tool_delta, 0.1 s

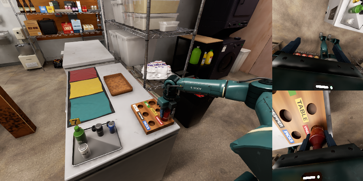R 170 499 466, 1 100 0, 92 -1 40, 45. L -408 222 64, 0 100 1, 91 -1 41, 110. Base. Head -24 36. Camera 1407, 0 58 81, 100 0 0

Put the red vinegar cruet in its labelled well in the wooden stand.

R500500502500500500493 L500500500 B500500500
